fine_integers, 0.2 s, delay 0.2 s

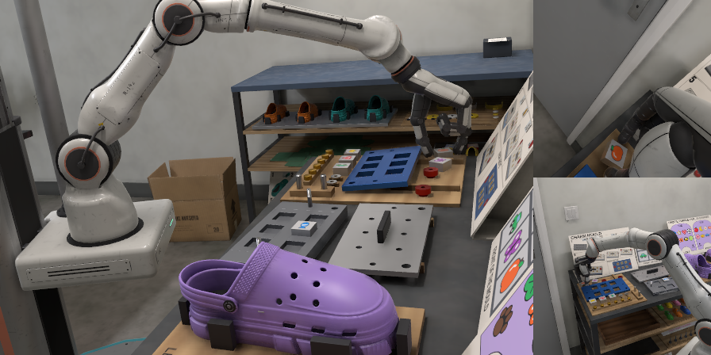R 838 53 835, 0 1 -100, 100 -2 0, 25, tips 21 35 177, 22 99 178, 9 62 105, -14 57 94, -30 55 85. Base. Camera 482 -1199 1224, -3 95 -31, 99 0 -11
83777,5285,83517,-22323,-21981,-133,2455,2118,3456,17656,2153,9907,17812,891,6176,10482,-1393,5660,9391,-3005,5530,8453,0,0,0

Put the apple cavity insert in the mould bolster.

83788,5249,83522,-22332,-21987,-144,1736,2118,3956,17656,2153,9407,17812,866,6199,10489,-1406,5675,9404,-2965,5519,8406,2,-22,0
